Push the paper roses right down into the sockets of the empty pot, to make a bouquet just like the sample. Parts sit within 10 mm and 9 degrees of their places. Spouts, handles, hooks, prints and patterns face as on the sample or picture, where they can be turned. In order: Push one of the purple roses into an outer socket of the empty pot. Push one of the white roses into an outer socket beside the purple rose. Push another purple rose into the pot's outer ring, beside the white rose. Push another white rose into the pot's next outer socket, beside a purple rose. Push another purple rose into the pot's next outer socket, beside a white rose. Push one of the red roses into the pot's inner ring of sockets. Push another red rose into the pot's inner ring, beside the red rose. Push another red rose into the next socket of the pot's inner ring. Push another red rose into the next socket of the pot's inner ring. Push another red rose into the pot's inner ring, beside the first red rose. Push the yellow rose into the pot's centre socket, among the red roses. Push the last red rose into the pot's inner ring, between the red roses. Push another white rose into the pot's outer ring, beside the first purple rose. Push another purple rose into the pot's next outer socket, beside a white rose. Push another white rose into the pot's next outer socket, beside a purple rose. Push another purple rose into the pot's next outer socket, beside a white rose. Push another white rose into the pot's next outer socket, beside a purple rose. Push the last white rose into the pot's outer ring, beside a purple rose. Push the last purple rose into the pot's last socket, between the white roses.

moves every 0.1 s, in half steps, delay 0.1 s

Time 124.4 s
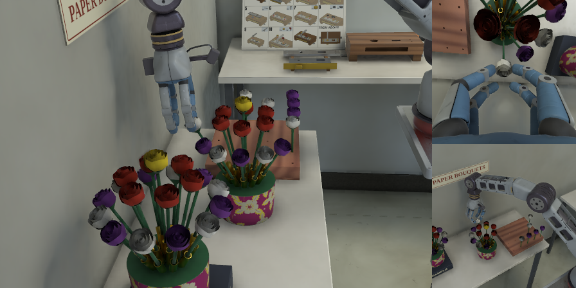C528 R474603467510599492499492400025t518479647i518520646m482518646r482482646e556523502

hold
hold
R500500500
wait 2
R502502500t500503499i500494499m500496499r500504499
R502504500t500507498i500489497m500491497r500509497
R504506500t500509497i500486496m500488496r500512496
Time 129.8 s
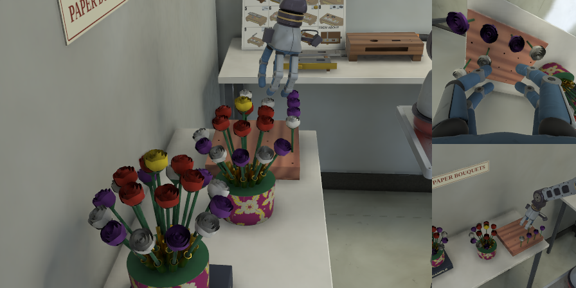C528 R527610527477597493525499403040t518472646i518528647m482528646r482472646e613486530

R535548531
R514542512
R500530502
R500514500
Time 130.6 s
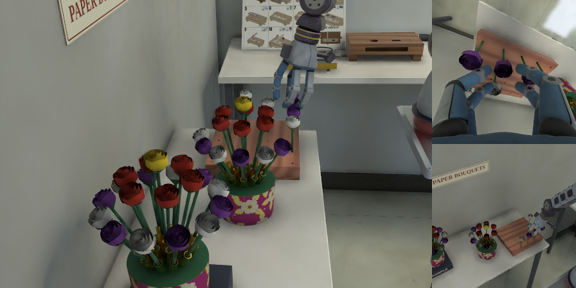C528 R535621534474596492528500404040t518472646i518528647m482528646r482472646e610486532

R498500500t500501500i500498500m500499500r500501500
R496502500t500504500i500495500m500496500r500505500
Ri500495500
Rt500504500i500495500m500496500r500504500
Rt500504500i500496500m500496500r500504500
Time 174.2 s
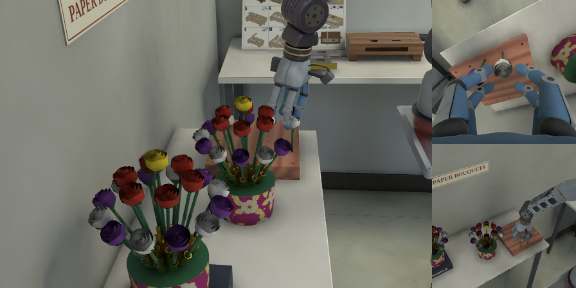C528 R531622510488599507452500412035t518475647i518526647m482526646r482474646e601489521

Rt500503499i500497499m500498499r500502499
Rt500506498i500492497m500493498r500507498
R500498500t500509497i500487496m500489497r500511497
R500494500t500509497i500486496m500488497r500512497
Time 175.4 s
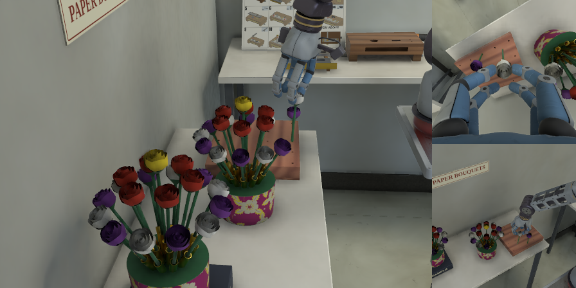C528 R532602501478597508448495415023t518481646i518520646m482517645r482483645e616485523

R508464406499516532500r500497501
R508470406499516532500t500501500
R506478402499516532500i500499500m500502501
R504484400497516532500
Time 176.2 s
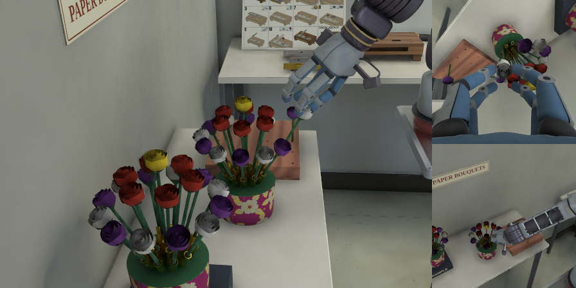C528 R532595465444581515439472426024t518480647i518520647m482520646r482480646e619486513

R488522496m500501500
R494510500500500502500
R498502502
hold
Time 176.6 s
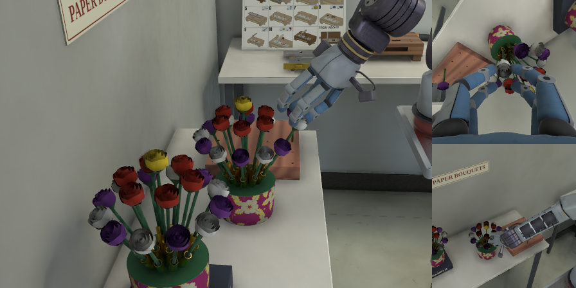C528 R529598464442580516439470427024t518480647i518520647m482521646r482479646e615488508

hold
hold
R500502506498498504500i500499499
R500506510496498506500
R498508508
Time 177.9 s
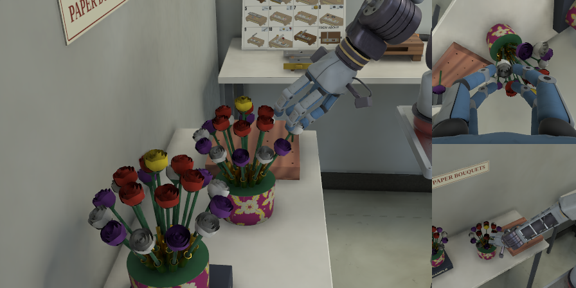C528 R528601465440579514440467427025t518480647i518521647m482521646r482479646e614488508

hold
R498500500t500503499i500493498m500495499r500504499
R498502500t500507497i500488496m500490497r500509497
R496506500t500509496i500486495m500488496r500512496
R496510500t500509497
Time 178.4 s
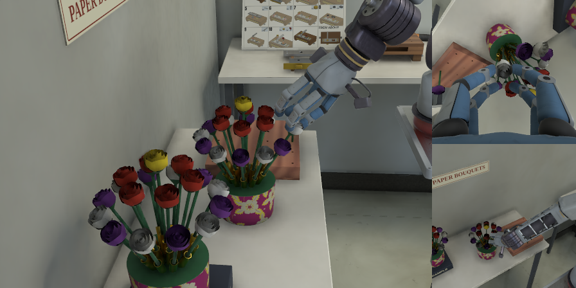C528 R528602465440579514440467427022t518481646i518519646m482515645r482485644e614488507

R496508500t500509497i500487496m500495498
R496508502r500502500
Rm500499500
R498504500
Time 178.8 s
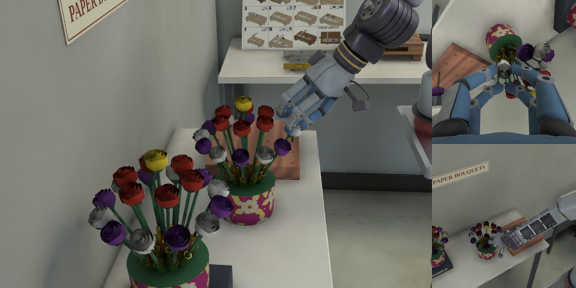C528 R527603465440579514440467427019t518483646i518518646m482508642r482492642e613488507

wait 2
R500500500t500506498i500492497
R500498500t500502499i500497499
R502496500t500499500i500501500
R506492500m500501500r500499500
R518480504t500499500i500501500m500502500r500498500
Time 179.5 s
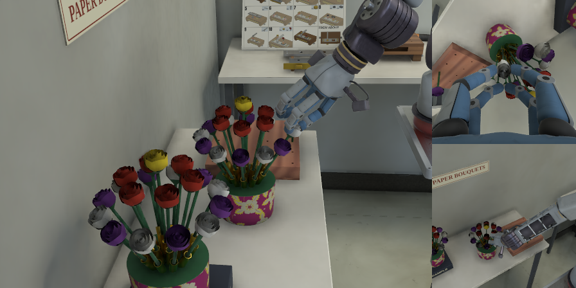C528 R527603465440579514440467427020t518482646i518518646m482508642r482492642e613488507

R528470507t500499500i500501500
R536474519t500497500i500503500m500504500r500496500
R535492527t500493500i500507500m500512502r500488502
R520508524t500492500i500508500m500515503r500485503
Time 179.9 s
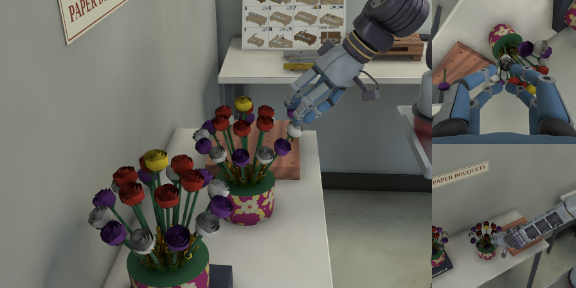C528 R532598467440579514440467427023t518480646i518520646m482510642r482490642e618486511

R502518510m500513503r500487503
R490522504t500497501i500503501m500509503r500492503
R488522502r500495502
R486522502i500501501r500497501
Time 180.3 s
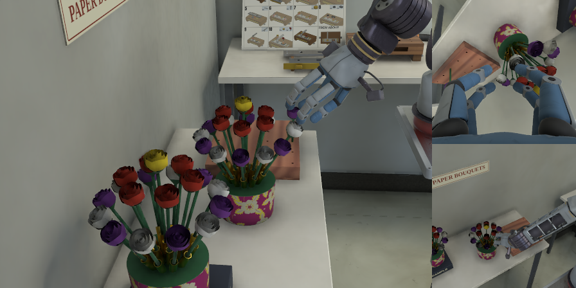C528 R534601470440579514440467427038t518472646i518527646m482525646r482475646e618486512

R486524502i500502501
R488520502m500501500
R492516500i500503501
R494510500i500503501
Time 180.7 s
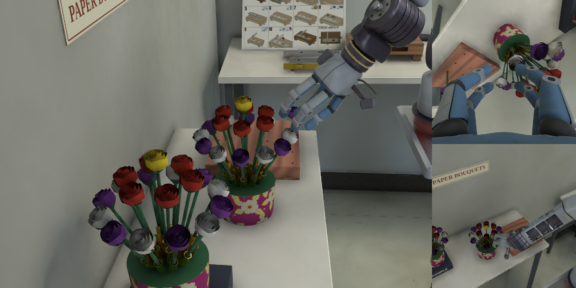C528 R532604470440579513440467427039t518472647i518527646m482527647r482472647e615487510

hold
Ri500503502
hold
R498502502
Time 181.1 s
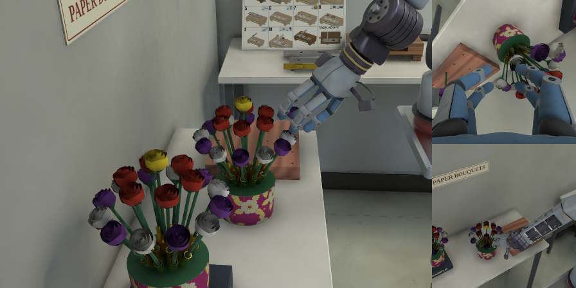C528 R531605470440579513441467427040t518472647i518528646m482528647r482472647e615487509

R504494504i500502501
R510482510502500498500
R517476534504502496500i500499500
R517478560506502492500i500498499
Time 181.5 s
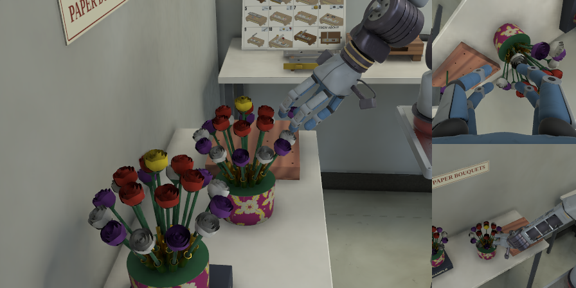C528 R532604471440579513440467427042t518472647i518530648m482528647r482472647e616487511

R512490584506502486500
R506500596508502482500
R502510602508504480500
R500514600510504480500
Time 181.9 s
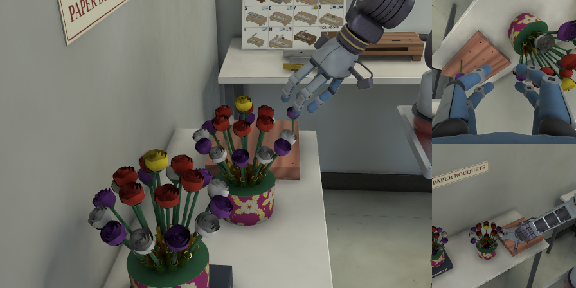C528 R535601487447583517437475426040t518472647i518528647m482528647r482472647e622485520

R498522600510504480500
R496526598510504480500
R496534596508504480500
R496540590508502482500
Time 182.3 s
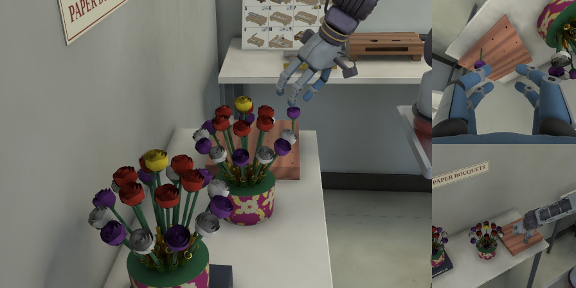C528 R535605507460589523433489427040t518472647i518528647m482528647r482472647e622485523

R495548574508502486500
R497550554506502490500
R499548528
R500538510
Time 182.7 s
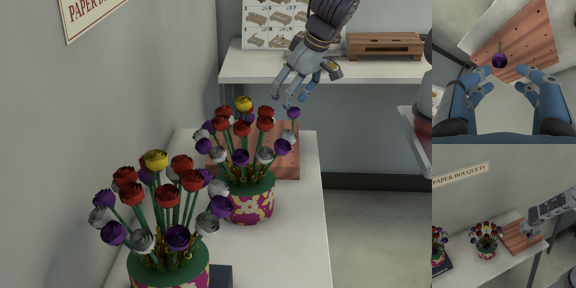C528 R534615522470591527431499428040t518472647i518528647m482528647r482472647e613486523

R498524500
R500510500
R500502500
hold
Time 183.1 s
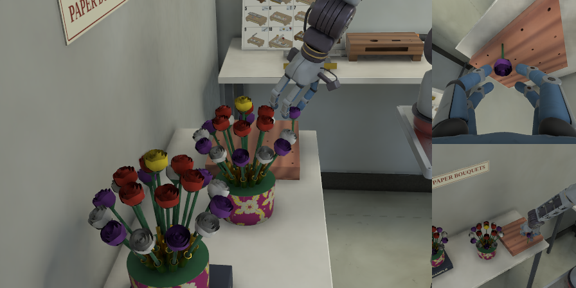C528 R534620524471591528431500428040t518472647i518528647m482528647r482472647e608487522

hold
R500502500t500504500i500496500m500496500r500504500
R502504500t500505500i500495500m500494500r500506500
Rt500505500i500495500
Rt500502500i500498500m500498500r500502500
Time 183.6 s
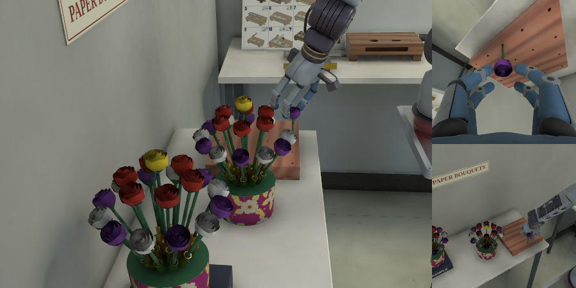C528 R535621524471591528431500428034t518475647i518525647m482525647r482475647e608487522

Rt500504498i500494498m500494498r500506498
Rt500508498i500489497m500489497r500511497
R500498500t500510497i500486496m500486496r500514496
R500494500m500490497
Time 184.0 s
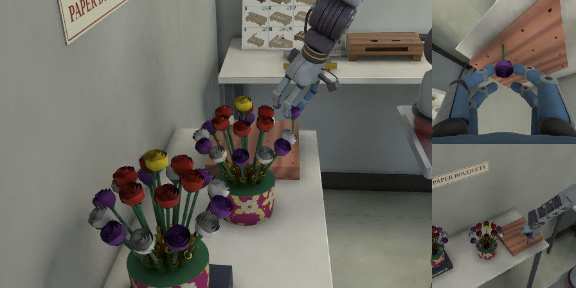C528 R535621524471591528431500428027t518478646i518522646m482518645r482482645e608487522

R500480500t500510497i500486496m500494498r500507498
R500462498t500507498i500490497m500500501r500501500
R502436492500500504500t500505499i500493499m500504502r500496502
R502418480498500508500t500503499i500496499m500506502r500493502
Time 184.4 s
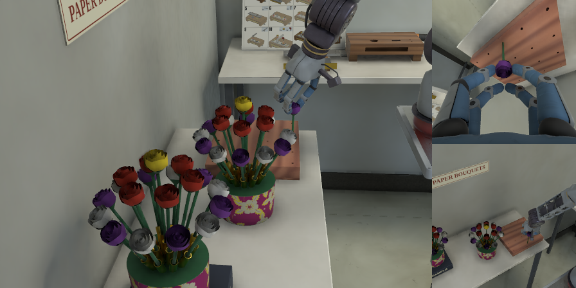C528 R535617524470591528431500428024t518480646i518520646m482509643r482492643e611486523

R503416450492500516500t500502500i500497500m500506502r500493502
R501430420488500524500i500498499m500505501r500495501
R500444402485500530500t500501500i500499500m500504501r500496501
R498456394485500534500m500503501r500497501
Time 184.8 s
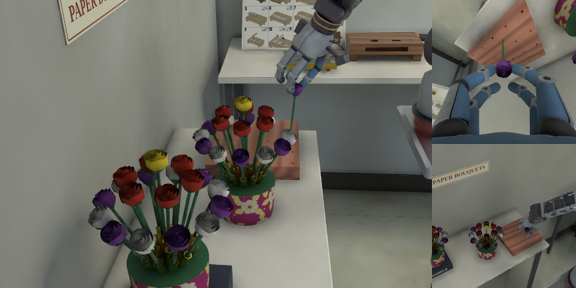C528 R535601514461589524432489428024t518480647i518520646m482515645r482485645e626484526

R496468390483500536500i500499500
R494480388483500534500m500502501r500498501
R488494396485500530500
R484508408488500524500i500499500
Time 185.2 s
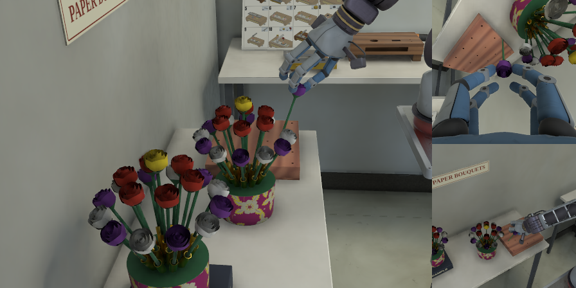C528 R533594492440579515437465431025t518480647i518521647m482518646r482482646e629484526

R481522436492500516500m500501500
R481528464494498508500t500500499
R486520488r500499500
R494510498
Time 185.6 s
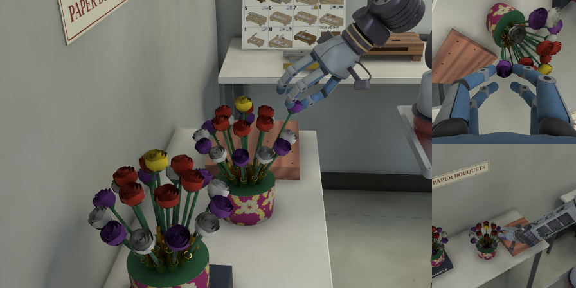C528 R529597478431572511442454433026t518480646i518521647m482519647r482481646e622485518

Rt500502500i500498499m500499499r500501499
Rt500505499i500493498m500494498r500506498
Rt500507498i500490496m500491497r500509497
Ri500491497m500493498r500507498
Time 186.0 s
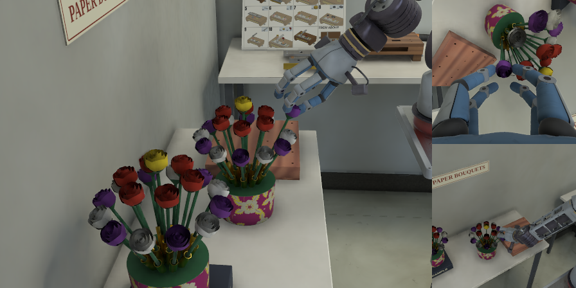C528 R529598478431572510442454433025t518480646i518521647m482518646r482482646e620485517

R500500500500500502500t500504499i500494498m500499500r500501500
R496504504496498506500t500503499i500497499m500503501r500497501
R496510508490498508500t500502500i500498500m500505502r500495502
R496512506t500501500
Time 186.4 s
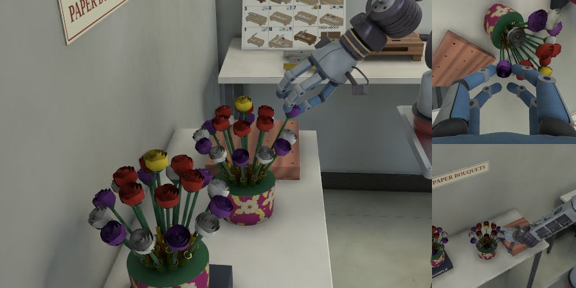C528 R528598478430570509443452433023t518481646i518520646m482513644r482487644e620485517

R496512500496498502500i500499500m500503501r500497501
R494512498m500502501r500498501
R496510498t500501500m500502500r500498500
R496506498
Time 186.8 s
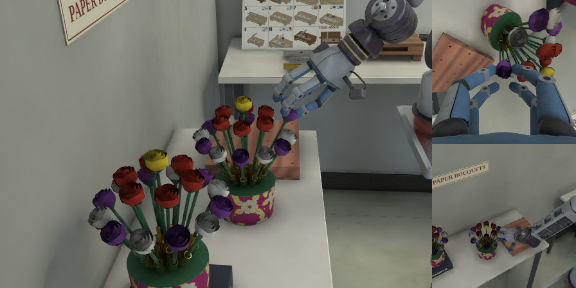C528 R527601479428569506445448434024t518480646i518520646m482517646r482483646e619486516

hold
R498502500t500501500i500499500m500501500r500499500
hold
hold
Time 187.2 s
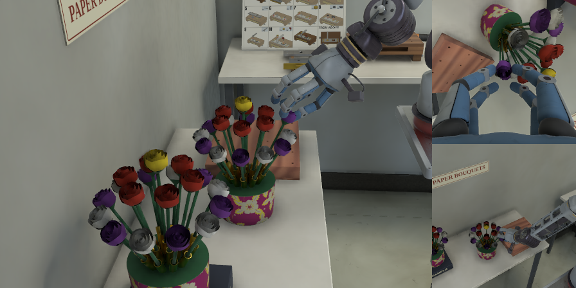C528 R527602478428569506445448434025t518480647i518521647m482518646r482482646e618486515

hold
Rt500502499i500496499m500499500r500501500
R500502500t500505498i500491497m500493498r500507498
R498506498t500509497i500486495m500489496r500511496
R496508498m500489496r500511496
R496506498t500509497i500487496r500507498
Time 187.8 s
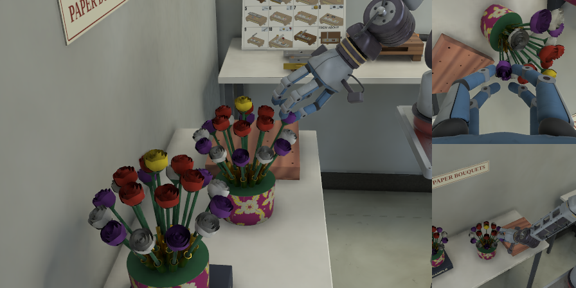C528 R527602478428569506445448434022t518481646i518519646m482513644r482487644e617486515

R496506498t500509497
Rm500499500
hold
hold
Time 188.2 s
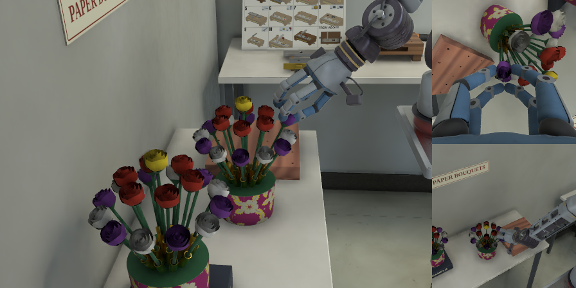C528 R526603478428569506445448434020t518482646i518518646m482507642r482493642e616486514

R500500500t500504499i500494498
R500498500t500499500i500501500m500500499r500499500
R502496502m500501500
R504490502t500499500i500501500r500499500
R510474502t500499500i500501500m500502500r500499500
R514460500t500499500i500501500r500498500
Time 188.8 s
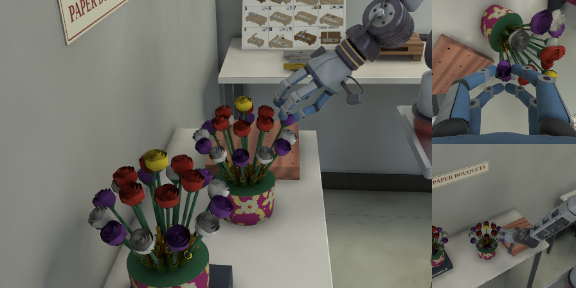C528 R527602478428569506445448434023t518481646i518520646m482508642r482492643e617486515

R504454490t500495500i500505500m500506501r500494501
R490458480t500492500i500509500m500514503r500485503
R484480480i500507500m500515503r500484503
R486504488m500513503r500487503
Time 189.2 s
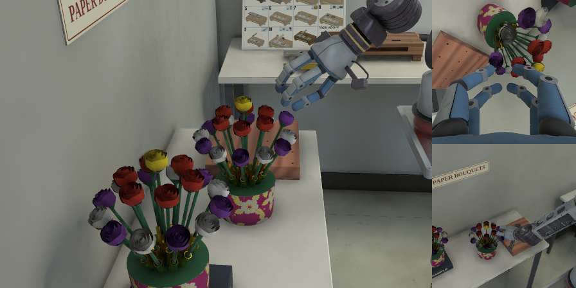C528 R527594476428569506445448434032t518476646i518524646m482514643r482486644e622485519

R486520492
R488522494m500504501r500496500
R488524494r500498500
R488524494t501499501
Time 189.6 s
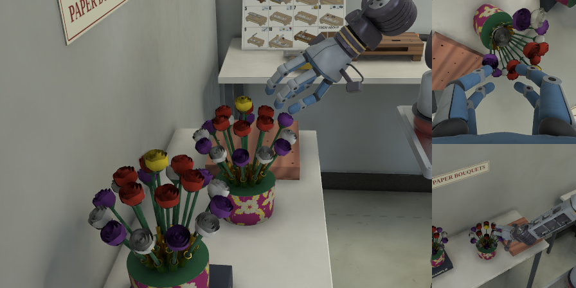C528 R525596474428569506445448434039t518473646i518528646m482527646r482473646e619486516

R488520494t501498501
R492514496
R494508498t500498501
hold
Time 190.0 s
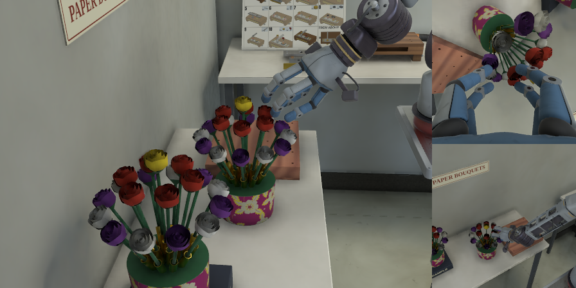C528 R523599473428569506445449434039t518473646i518528646m482527646r482472646e616487513

Rm500501500
Rt501498501
R498500502t501496501i500502500m500503500r500497500
R504492504t501492501i500506500m500506500r500494500
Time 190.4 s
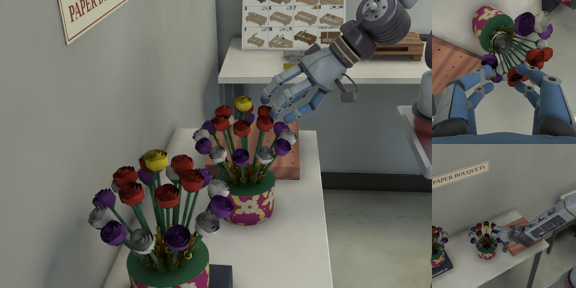C528 R523600473428569506445449434040t518472646i518528646m482528646r482472646e615487513

R512478506t500487500i500509500m500509500r500491500
R524456512t500489499i500511500m500510500r500489500
R532436515t499494499m500508500
R540420517
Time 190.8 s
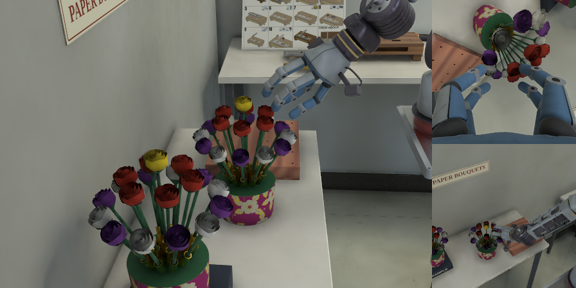C528 R525596474428569506445448434060t519460647i518536646m482536646r482464646e620485516

R542414517t500501500
R548414517
R550422515500502498500
R554434515
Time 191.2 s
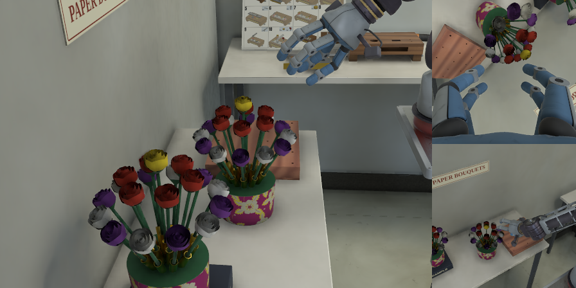C528 R533579478428569505446448434065t519459646i518540646m482540646r482460646e635484531

R552448517
R542462515
R530472509
R516484506
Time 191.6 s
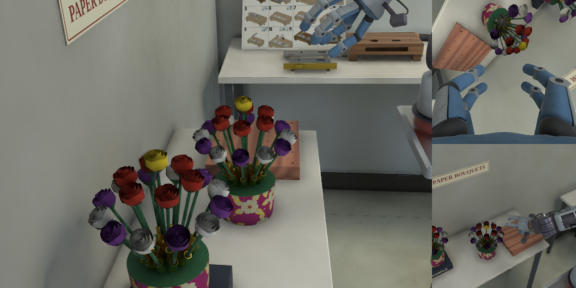C528 R544567481428569506445448434065t519459646i518540646m482540646r482459646e645485543

R508492504
hold
hold
hold
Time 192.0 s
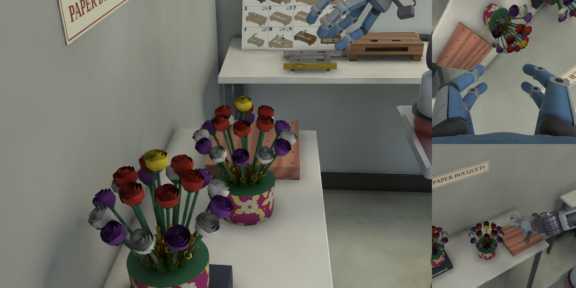C528 R546565482428569506445448434065t519459646i518540646m482540646r482459646e647486546

hold
hold
hold
hold
